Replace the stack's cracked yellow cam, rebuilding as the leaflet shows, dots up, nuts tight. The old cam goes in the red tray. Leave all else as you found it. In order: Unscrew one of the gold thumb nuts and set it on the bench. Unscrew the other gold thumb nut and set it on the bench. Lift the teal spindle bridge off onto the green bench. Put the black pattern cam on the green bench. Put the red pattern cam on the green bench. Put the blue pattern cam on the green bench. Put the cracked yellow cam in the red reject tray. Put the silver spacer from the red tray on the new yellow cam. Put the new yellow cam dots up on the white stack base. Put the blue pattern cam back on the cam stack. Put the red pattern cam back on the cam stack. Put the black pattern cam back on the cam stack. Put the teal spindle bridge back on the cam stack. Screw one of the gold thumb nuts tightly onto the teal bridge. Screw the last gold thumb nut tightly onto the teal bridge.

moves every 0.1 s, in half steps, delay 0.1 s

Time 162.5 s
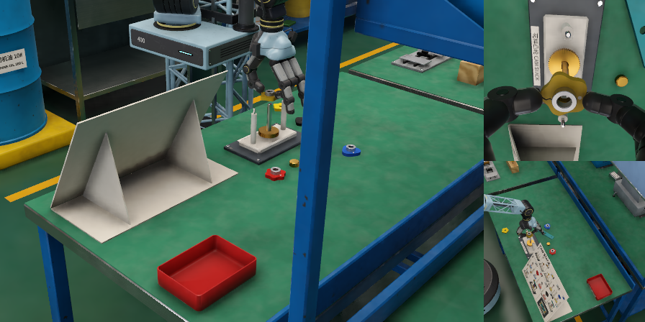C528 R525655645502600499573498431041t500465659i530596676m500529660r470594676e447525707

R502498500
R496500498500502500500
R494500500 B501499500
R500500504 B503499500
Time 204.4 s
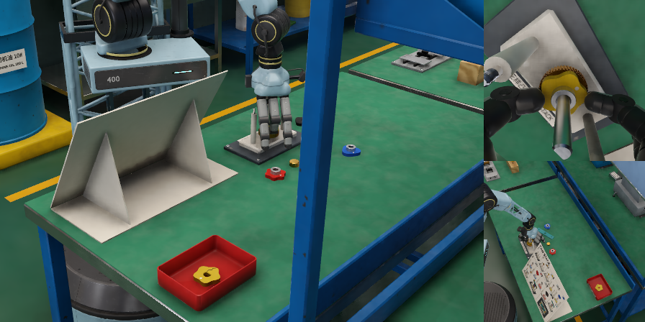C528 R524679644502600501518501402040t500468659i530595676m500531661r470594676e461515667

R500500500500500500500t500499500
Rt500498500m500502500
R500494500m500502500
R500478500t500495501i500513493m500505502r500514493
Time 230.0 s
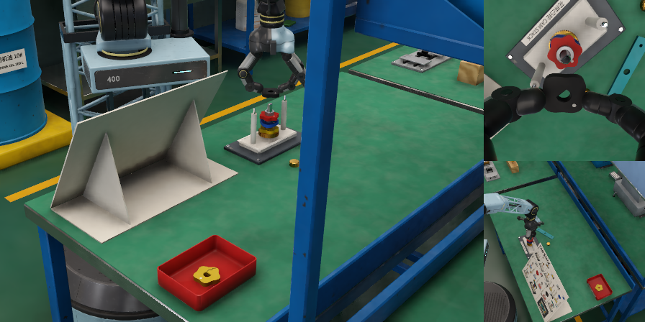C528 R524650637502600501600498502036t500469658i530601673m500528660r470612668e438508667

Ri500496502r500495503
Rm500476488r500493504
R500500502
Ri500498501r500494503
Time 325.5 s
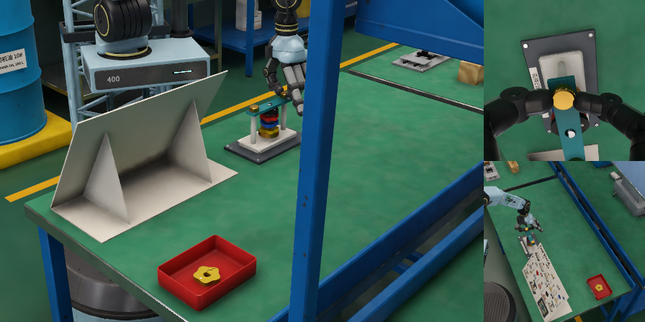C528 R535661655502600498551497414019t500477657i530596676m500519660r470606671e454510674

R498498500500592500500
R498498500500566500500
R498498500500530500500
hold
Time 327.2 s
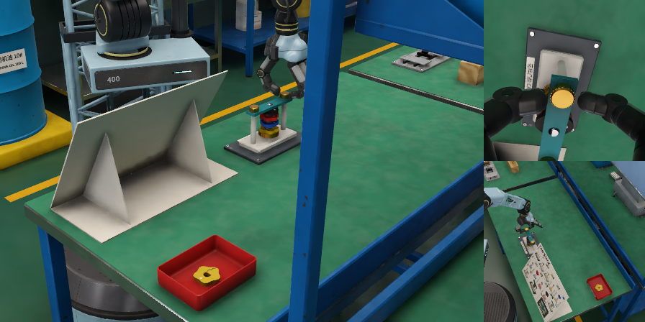C528 R535661655503600498586497449030t500470657i530600674m500524660r470608670e451511669

R502500502500404500500i500514489r500510492
R502502502500402500500i500509492r500506495e484518449
R502502500500400500500i500506495
R500500500500400500500r500502498
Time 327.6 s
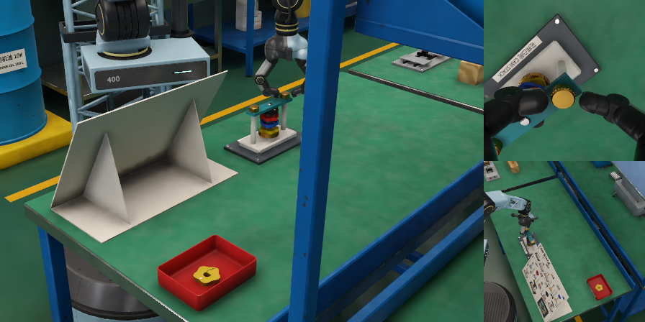C528 R536661655503600500599497516031t500471657i530621660m500526660r470622659e448513661

R500500502498398500500r500501499
R500502502498398500500i500501499e483530437
R500502502500398500500r500503497
R500500500500396500500
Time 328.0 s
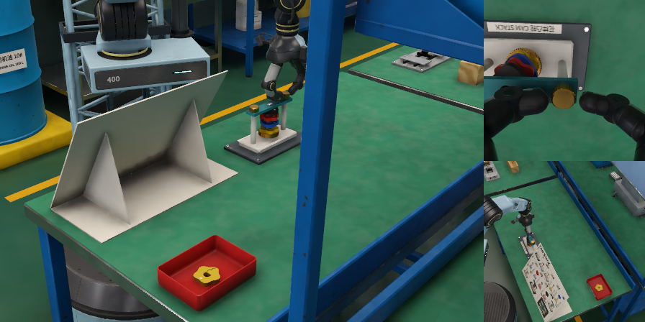C528 R536661656503600502563497578031t500472657i530624657m500526660r470623659e445518649

R500500502500394500500
R498500504498394500500
R498502502498396500500
R498502502500398500500e489552434
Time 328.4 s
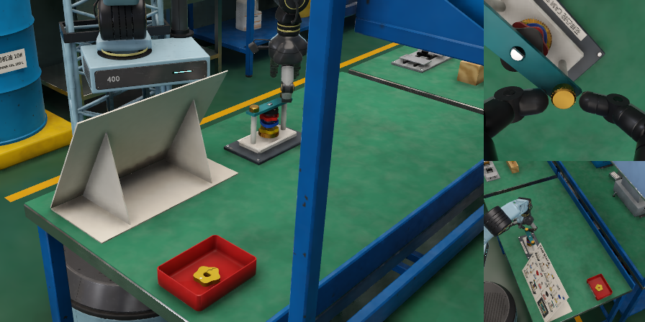C528 R535661656501600503492497600031t500472657i530625657m500526660r470623659e441526636

R498502500500398502500
R498502498498398502500
R498500502498400500500e492556444
R498500502500400500500
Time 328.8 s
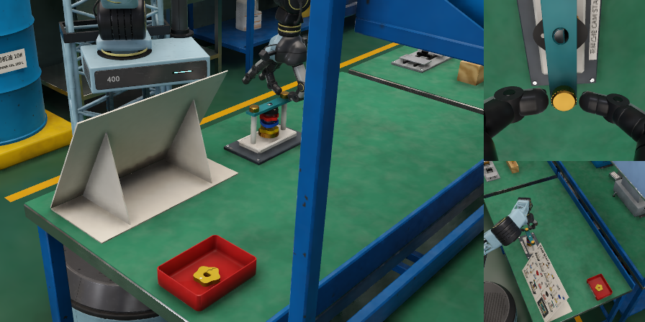C528 R535661656499600502427498569031t500472657i530625657m500526660r470622659e439537623

R496502498500416500500
R498502500500452500500
hold
hold
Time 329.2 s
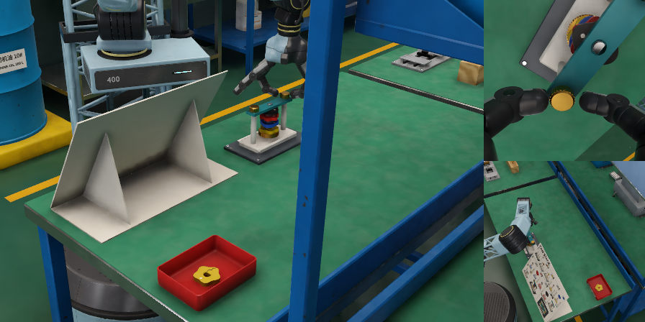C528 R535661656498600501402498518031t500472657i530625657m500526660r470622659e437546615

hold
Rt500503500m500497500r500502498
R502498500500502500500t500505500m500495500
Rm500495500
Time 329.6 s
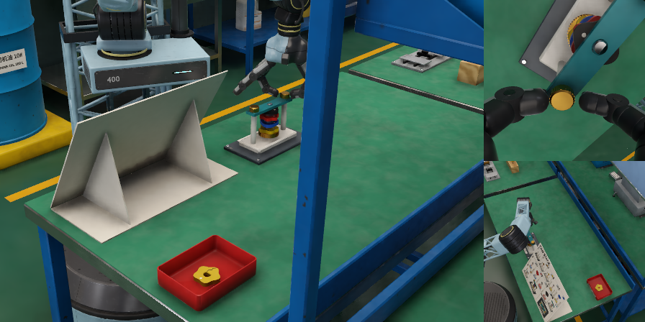C528 R535661656498600501402498518028t500473657i530625657m500524660r470622659e438546615

R500500500500502500500t500504500m500495500
R498500500500504500500t500498500m500499500
R498500500500510500500t500501499i500497503m500495497r500502498
R500500500500540500500t500505497i500493506m500490495r500498502
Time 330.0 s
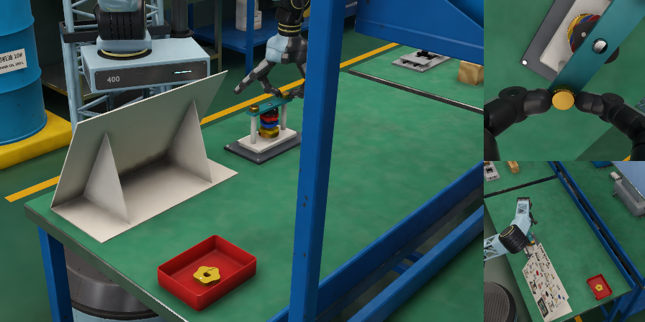C528 R535661656498600501402498521023t500475658i530625657m500521660r470621660e438546615

R502500500500574500500t500508496i500493506m500487493r500494505
R502498500500594500500i500492506r500492506
R502498498500600500500t500509497i500492506m500487495r500491506e506450550
R502498498500604500500i500492506r500493505
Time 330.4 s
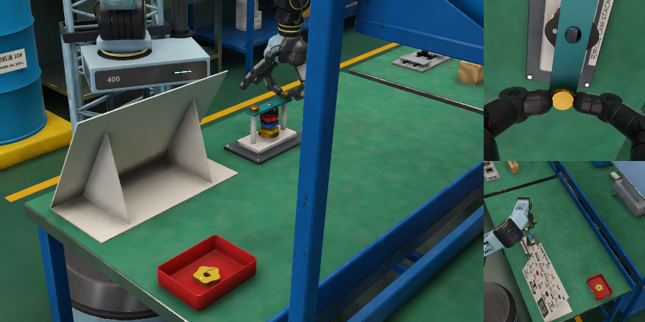C528 R535661656499600502425498567019t500476657i530616664m500519659r470614666e439538622

R502498498502606500500i500492505r500492505
R502498498502606498500i500492505m500486494r500492505
R500500498502606498500i500492505m500486493
R500500498500606500500i500492505r500495503
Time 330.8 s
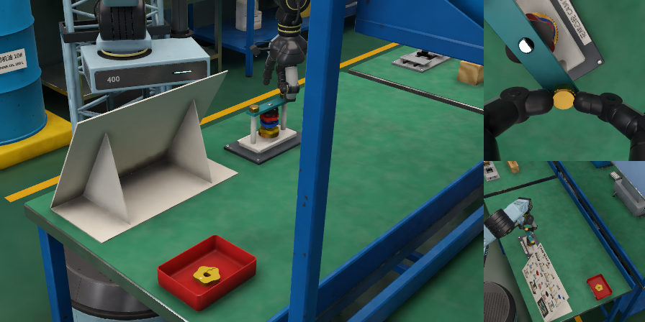C528 R536661656501600503491497600019t500477657i530607670m500519660r470605672e441528634

R500500496500606500500i500492504r500496502e515462561
R500498496502606500500
R498498496502604500500
R498498498502604500500i500496502r500497501
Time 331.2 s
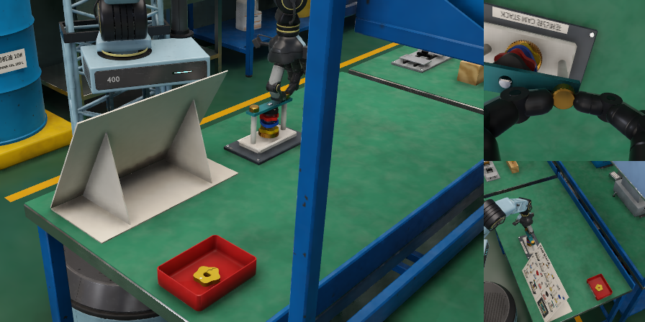C528 R536661655503600502562497578019t500477657i530598675m500519660r470600674e444520647

R498498498500602500500
R498498498500602500500
R498500498500600500500r500497501
R498498498500600498500
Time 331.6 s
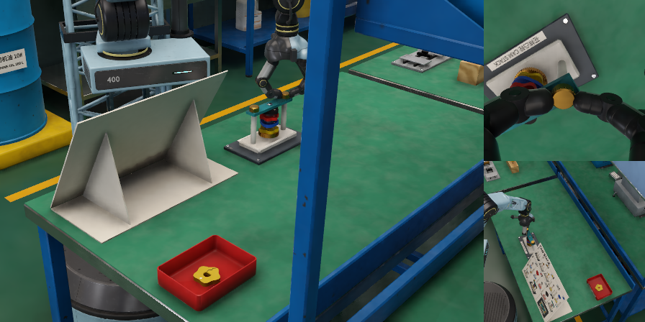C528 R535661655503600500599497516019t500477657i530595677m500519660r470597675e448514659

R498498498500598498500
R498498500500596500500
R498500500502596500500e513492529
R498500500502596500500
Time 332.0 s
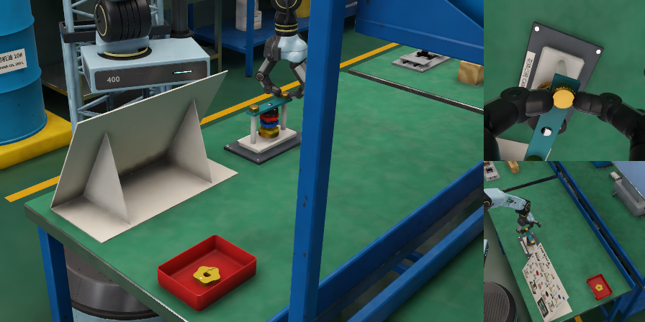C528 R535661655503600499586497449018t500477657i530594677m500519660r470595676e451511669

R498500500500596500500
R500500502500594500500
R500498500500594500500
R500498500500592500500
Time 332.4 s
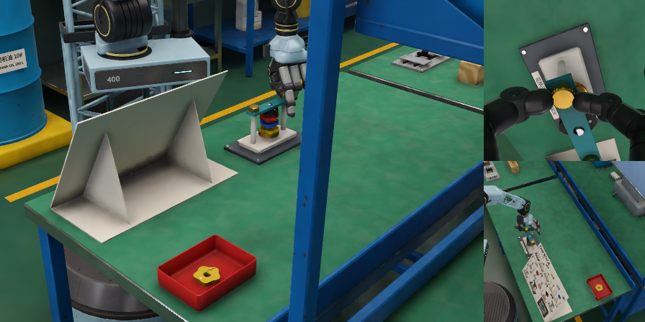C528 R535661655502600498534497406018t500477657i530594677m500518660r470595676e454510675

R500500500500578500500
R500500500500546500500
hold
hold
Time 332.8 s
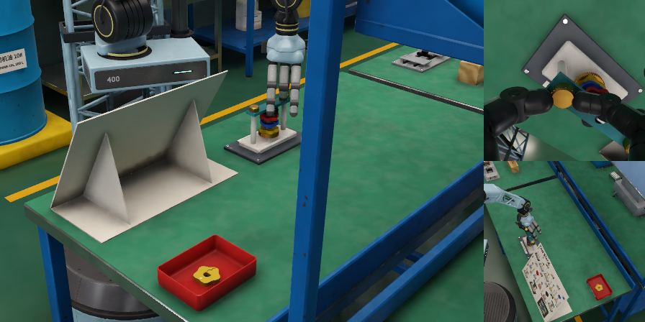C528 R534661655500600497489497401018t500476658i530594677m500518660r470595676e456509679

Rm500489495
R502498500500494500500t500503499m500495498
R502498498500476500500t500499500m500499500
R502498498500454500500m500500499
R502498498500430500500m500500499
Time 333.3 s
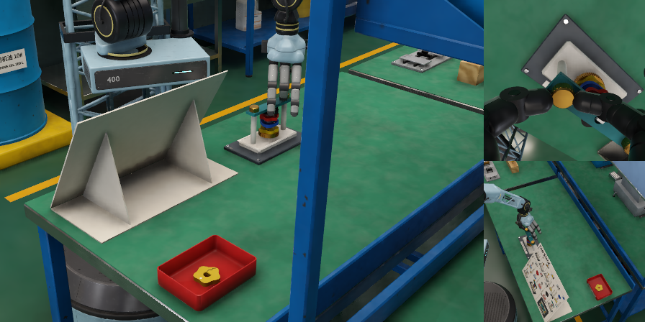C528 R534661655501600497495497400020t500476658i530594677m500519660r470595676e456509679

R502498500500412500500t500499499m500501499e485504471
R500500498500404500500t500498500m500502500
R500502498500404500500t500495500i500507497m500506500r500507497
R502500500500406500500t500496500i500517491m500506500r500518490
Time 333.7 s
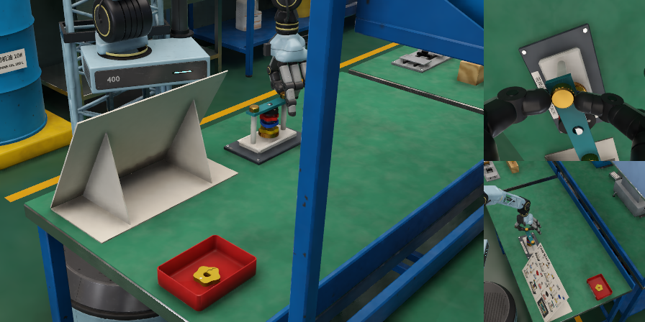C528 R535661655502600498550497413023t500474658i530594677m500520660r470595676e454510674

R502500500500406500500t500498500i500523486m500504500r500520488
R500500498500406500500t500501500i500520487r500518488
R500502500500404500500i500512491r500513490e484512457
R502500502498404500500i500508493r500509493
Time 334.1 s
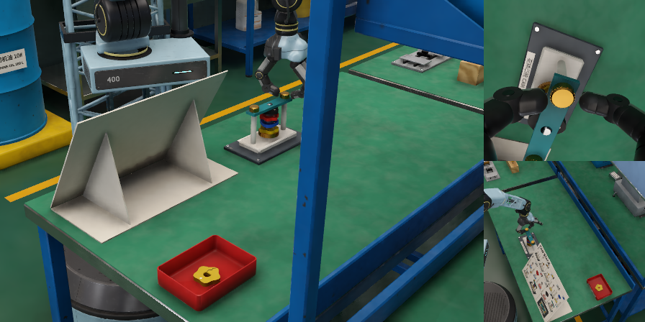C528 R535661655503600499593497464031t500471658i530616664m500525660r470615665e451511668

R502500502498402500500r500506495
R502500502500400500500i500505496
R500500500500398500500e481524441
R500502500500398500500
